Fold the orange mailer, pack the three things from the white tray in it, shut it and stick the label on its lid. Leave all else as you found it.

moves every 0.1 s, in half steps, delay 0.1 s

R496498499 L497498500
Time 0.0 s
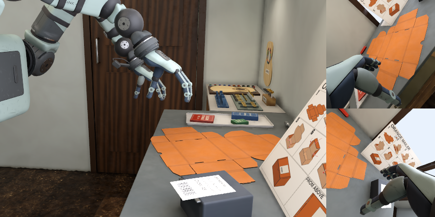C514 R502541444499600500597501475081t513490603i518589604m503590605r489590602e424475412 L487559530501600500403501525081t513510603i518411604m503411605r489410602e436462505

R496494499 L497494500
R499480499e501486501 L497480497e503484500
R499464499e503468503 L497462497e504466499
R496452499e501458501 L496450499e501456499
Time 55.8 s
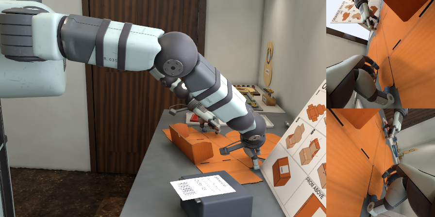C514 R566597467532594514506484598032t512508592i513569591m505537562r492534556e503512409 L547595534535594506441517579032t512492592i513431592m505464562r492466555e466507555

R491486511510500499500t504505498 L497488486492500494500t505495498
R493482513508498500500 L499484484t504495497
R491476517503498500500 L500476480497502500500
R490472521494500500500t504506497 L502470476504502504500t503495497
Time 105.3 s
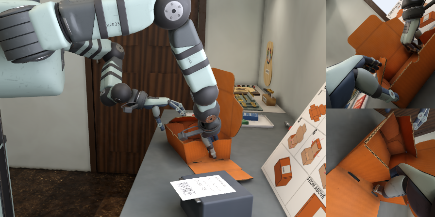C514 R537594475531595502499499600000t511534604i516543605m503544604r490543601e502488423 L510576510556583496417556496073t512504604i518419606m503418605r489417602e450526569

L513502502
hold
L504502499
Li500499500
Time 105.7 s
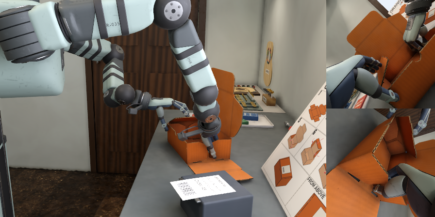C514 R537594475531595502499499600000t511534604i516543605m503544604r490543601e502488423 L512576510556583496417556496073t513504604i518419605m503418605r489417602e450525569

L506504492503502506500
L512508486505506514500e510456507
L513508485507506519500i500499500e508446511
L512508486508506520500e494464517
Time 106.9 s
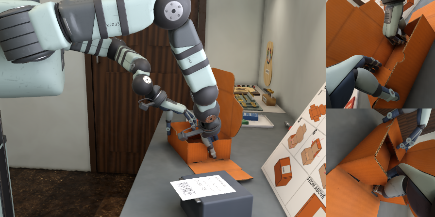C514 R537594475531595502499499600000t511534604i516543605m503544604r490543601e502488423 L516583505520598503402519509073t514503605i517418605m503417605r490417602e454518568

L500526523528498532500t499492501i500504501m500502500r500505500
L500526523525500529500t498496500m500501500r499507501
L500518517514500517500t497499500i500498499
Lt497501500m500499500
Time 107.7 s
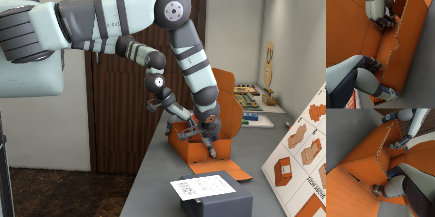C514 R537594475531595502499498600000t511534604i516544605m503544604r490543601e502489423 L515587510496598521401494509070t515502605i517421605m503419605r490420602e463516557

L455504508501538501500
L464504512500546497500t500501500i500498500m500499500r499498501e447504563
L484506518499548493500r499497501e440508561
L497508520499548490500m500499500r499497501e440508556
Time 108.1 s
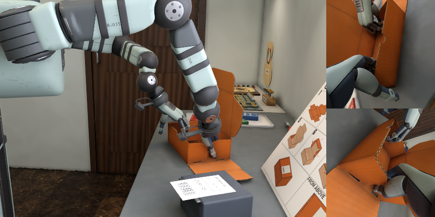C514 R537594475531595502499498600000t511534604i516543605m503544604r490543601e502488423 L508587511502597522406494533072t513503605i518419606m503419605r490419602e456515566

L505508520499548487500t500499500i500502500m500501500r499500500
L515508519497544486500i500501500r499500500
L521508519497542486500t500494501i500503500m500503500r500501500
L525508517497540486500t500494501i500503501r500502500
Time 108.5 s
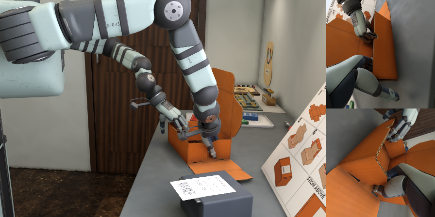C514 R537594475531595502499499600000t511534604i516543605m503544604r490543601e502488423 L509588515517597518423502563071t513503605i518420606m503419605r490415602e445516576

L529508516497538486500
L531508515496536487500t500496500i500502500m500502500
L527506513496532487500r500502500
L521506510497526489500m500502500
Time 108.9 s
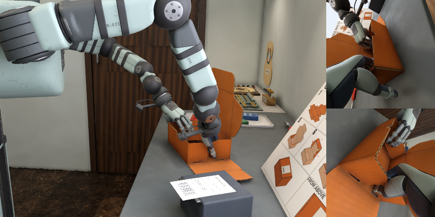C514 R537594475531595502499499600000t511534604i516543605m503544604r490543601e502488423 L516589518531595508445511583064t513497606i518422606m503420605r490417602e442517578

L515504507497518491500t500499500i500502500m500503500
L513502504496512493500t500499500r500502500
L510502504497510494500t500498500i500503500
L508502503497508494500m500502500e494512500
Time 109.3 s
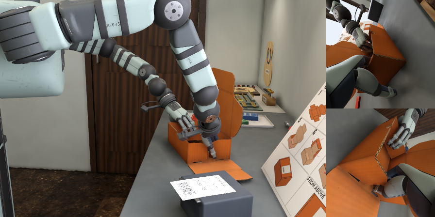C514 R537594475531595502499499600000t511534604i516543605m503544604r490543601e502488423 L519590519538592501460516590061t513495606i518422606m504422605r490419602e442517578

L507502502497506494500t500497500i500503500m500503500r500502500e494512500
L507502502497506494500t500496499i499504500m500503500
L507502502499504496500t500495499i499505500m500503500r500502500
L506502500499504496500t500494499i499506500m500504500r500502500
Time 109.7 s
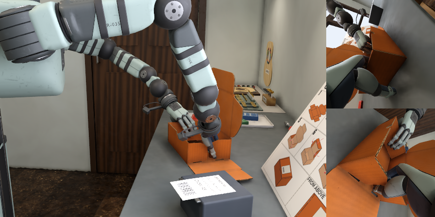C514 R537594475531595502499499600000t511534604i516543605m503544604r490543601e502488423 L521590520542590496466520592056t513492606i518424606m504424605r490421602e441519578

L504500501497504494500t500491499i500509500m500507500r500502500
L504500501496504496500t500490499i500511500m500508500r500503500
L504502501496502496500t500489498i500512499m500509499
L504500499496502493500t500489498i500512499m500509499r500503500
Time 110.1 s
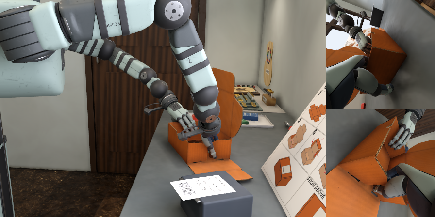C514 R537594475531595502499499600000t511534604i516543605m503544604r490543601e502488423 L522590520546589493469523592041t513483604i518430606m504429605r490423602e441520578

L506498497493502490500t501489497i500512498m500510499r500503500
L506500494490500490500t501490497i499512498m500509499r500503500
L504500496490498490500t501491498i499512498m500509499r500503500
Lt501490497i499511498m500508499r500503500
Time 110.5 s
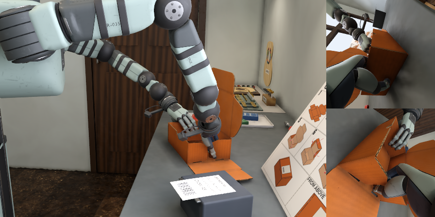C514 R537594475531595502499498600000t511534604i516543605m503544604r490543601e502488423 L522590519551585488472530591021t514472602i518439605m504439605r490427602e440522578

Lt501488497i500511498r500503500
Lt501486495i500512497m500508498r500503500
Lt502484495i500513497m500509498r500504500
Lt502483493i499514496m500510497
Lt502482493i499515496r500504500
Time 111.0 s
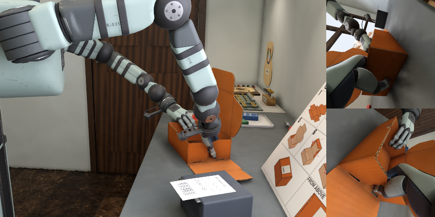C514 R537594475531595502499499600000t511534604i516543605m503544604r490543601e502488423 L522589519553583486473532591019t513472603i518441605m504440606r490432602e439523578

Lt502481493i499516496m500511497r500504500
Lt502480492r500504500
Lt503479491i499517495m500511496r500504500
Lt503478490m500511496r500504500
Lt503477489i499518494m500512496r500504499
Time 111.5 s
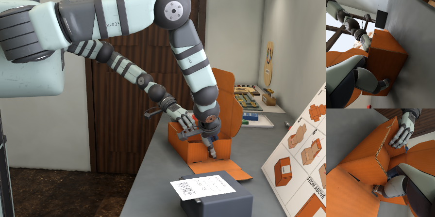C514 R537594475531595502499499600000t511534604i516543605m503544604r490543601e502488423 L522589519553583486473532591018t513472603i518442606m504441606r490437602e439523578

Lt503476489r500504499
hold
L504500499t504475487i498519493m500513495
Lt504474487i498520493
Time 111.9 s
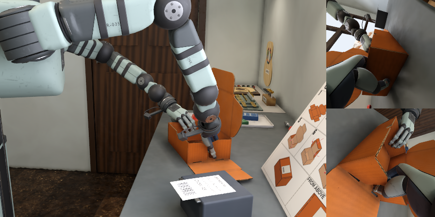C514 R537594475531595502499499600000t511534604i516543605m503544604r490543601e502488423 L522589519553583486473532591018t513472603i519442606m504441606r490439602e439523578

L504498499t504473486r500503500
hold
hold
L504496499t503476489i499517494m500511496r500503500
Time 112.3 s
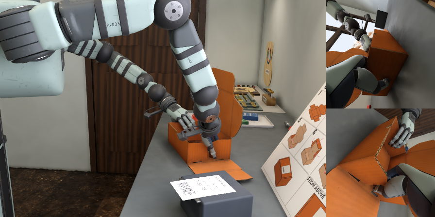C514 R537594475531595502499499600000t511534604i516543605m503544604r490543601e502488423 L522589519553584486473532591016t513471602i518443605m504442605r490440602e439523578

Lt503480491i499514495m500509497
Lt502482492i499512496m500508497
L503496497t502485494i500509497m500507498
Lt502487495i500508498m500506498
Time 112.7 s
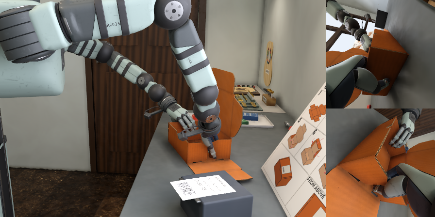C514 R537594475531595502499499600000t511534604i516543605m503544604r490543601e502488423 L523589519553584486473532591015t514471602i517445605m503443605r490441602e439523578

Lt502488496i500507498
Li499506498m500505498
Lt502479491i499511496m500507497r500502500
Lt503471485i499515494m500510496r500503499
Lr500504499
Lt504470484i500517494m501512496
hold
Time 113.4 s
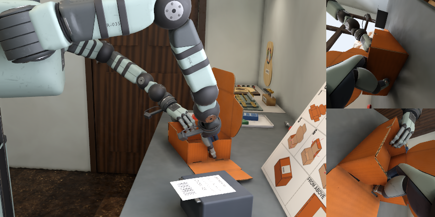C514 R537594475531595502499499600000t511534604i516543605m503544604r490543601e502488423 L523589519553584487473532591013t513471602i517446604m503444605r490442602e439523578

Lt504471484
Lt504471484
hold
L503504494501500501500
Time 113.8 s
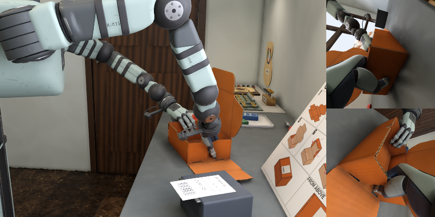C514 R537594475531595502499499600000t511534604i516543605m503544604r490543601e502488423 L523589519553583487473532591009t514470602i519449604m504447604r490443602e439523578

L502512493508500503500t503470483i498513495m500510496r500503500
L502520493513500504500
L500528492515502507500
L502530493515500507500t504471484r500504499
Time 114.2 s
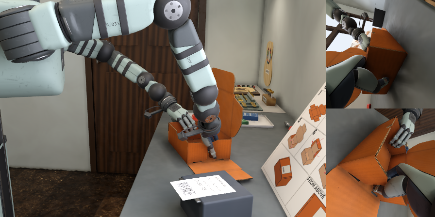C514 R537594475531595501499499600000t511534604i516543605m503544604r490543601e502489423 L523590520553584491472527592006t514468602i517451603m504448604r490445602e440522578

L503526492515500507500t504475486i500516493m500510496
L502526490517502509500
L503528492517502509500
L503528494515500507500
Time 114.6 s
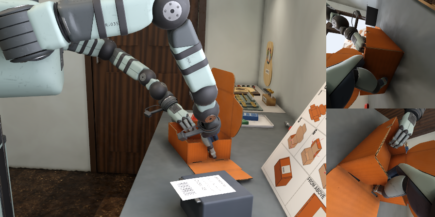C514 R537594475532595501499499600000t511534604i516543605m503544604r490543601e502489423 L523591520550587500472516595003t511466601i514451603m504449604r490446601e443519576

L503530494517500509500t506474487m500509497r500503499
L503530494517500509500
R497530491497500506500 L503532494517500509500e520508483
L503532497513500507500
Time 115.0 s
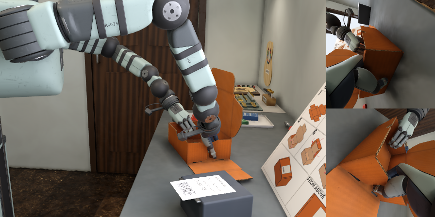C514 R537594475532595502499499600000t511534604i516544605m503544604r490543601e502489423 L523591519547587511471504596004t511468602i514453603m504451603r490449601e447517574

L501532499
hold
hold
R496520490 L501522499
R496512490 L501512499
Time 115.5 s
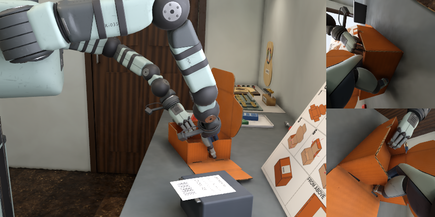C514 R537594475531595502499499600000t511534604i516544605m503544604r490543601e502489423 L523591519547587514471500596004t511469602i514453602m504452603r490450600e447517574

R496510493 L501512499
hold
hold
Rt506532481i500480489
